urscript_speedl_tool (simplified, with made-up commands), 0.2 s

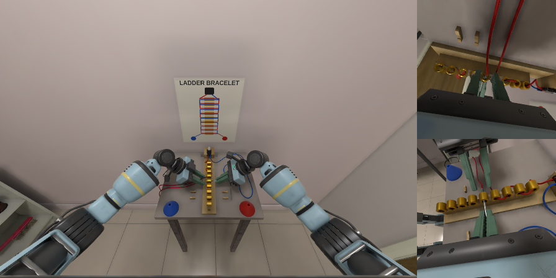R 50 566 373, -71 70 0, 1 0 100, 3. L -31 562 374, 70 71 -1, 1 0 100, 25. Base. Head 0 40. Camera 620, 0 64 77, 100 0 0

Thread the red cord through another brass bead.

right: speedl(in_tool([-0.088, 0.001, -0.099, -0.02, -0.03, 0.01]), a=5)
right: rq_move(254)
left: speedl(in_tool([-0.016, -0.010, -0.075, 0.02, -0.02, 0.05]), a=5)
left: rq_move(196)
set_base([0.000, 0.000, 0.00])
set_head([0.00, 0.00])
